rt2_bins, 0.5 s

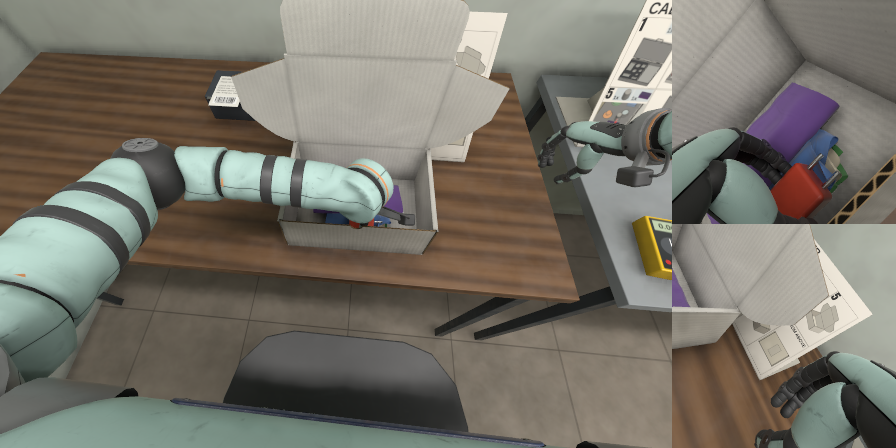R 466 -318 188, 0 0 -100, 93 38 0, 22, tips 13 22 104, 18 57 105, 4 57 105. L 423 -15 34, -22 0 -97, -97 0 22, 42, tips 13 -12 104, 18 -67 105, 3 -67 105. Base. Head 6 54. Camera 129 5 568, 47 6 -88, 10 -100 -1

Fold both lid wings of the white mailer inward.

0 128 128 128 128 128 128 185 128 128 128 128 128 128 128 128 128 129 129 166 129 124 126 121 128 128 128 128 128 128 128 128 128 128 128 128 128 128
